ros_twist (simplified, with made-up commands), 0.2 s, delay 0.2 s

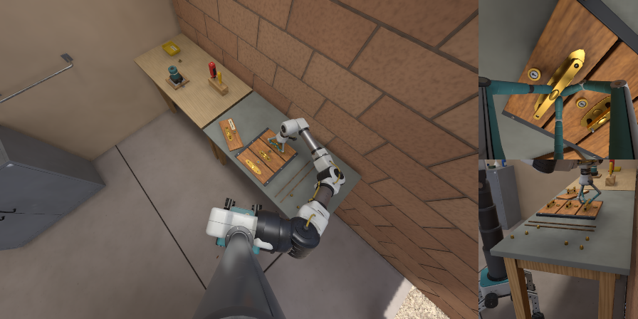R 613 -155 25, 5 6 -100, -86 52 -1, 13, tips 0 -18 167, 7 6 166, -9 6 166. Base. Camera 35 4 1124, 35 8 -93, 21 -98 0

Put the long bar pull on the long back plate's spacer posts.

twist: {linear: {x: -0.002, y: 0.004, z: -0.007}, angular: {x: 0.00, y: 0.00, z: 0.00}}
gripper: {position: 0.000}
thumb: {thumb_x: 0.000, thumb_y: 0.006, thumb_z: -0.004}
index: {index_x: 0.000, index_y: 0.000, index_z: 0.000}
middle: {middle_x: 0.000, middle_y: 0.000, middle_z: 0.000}
cmd_vel: {linear: {x: 0.000, y: 0.000}, angular: {z: 0.00}}
